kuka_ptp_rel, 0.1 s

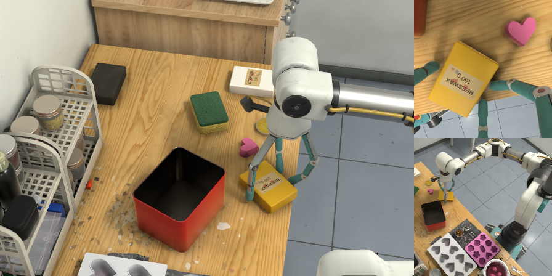R joints 81 13 -81 102 74 -98 140, 550 86 19, 0 0 -100, 59 -80 0, 69, tips 0 -83 200, 17 10 199, -17 10 199. Torso joints 243. Camera -333 237 1081, 68 0 -73, -1 -100 0

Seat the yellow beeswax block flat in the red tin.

GRIP(63.4)
SET_index({index_x -1.2, index_y -0.7, index_z 0.0})
SET_middle({middle_x 1.2, middle_y -0.7, middle_z 0.0})
